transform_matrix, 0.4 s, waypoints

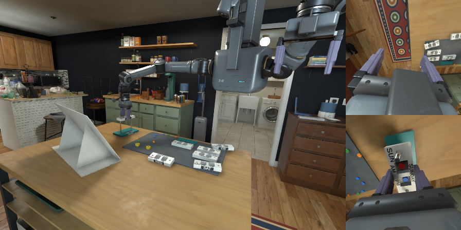R 485 -610 136, -1 0 -100, 17 -99 0, 50. L 542 374 470, 0 0 -100, 0 -100 0, 94. Base. Camera 1086 425 432, -72 -66 -23, -68 73 5
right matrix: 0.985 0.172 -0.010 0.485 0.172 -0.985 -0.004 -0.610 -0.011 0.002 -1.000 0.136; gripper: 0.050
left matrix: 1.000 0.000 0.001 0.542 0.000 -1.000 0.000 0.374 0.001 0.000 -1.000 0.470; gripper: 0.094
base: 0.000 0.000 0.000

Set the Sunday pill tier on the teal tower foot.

right matrix: 0.985 0.172 -0.001 0.485 0.171 -0.985 -0.007 -0.611 -0.002 0.006 -1.000 0.063; gripper: 0.040
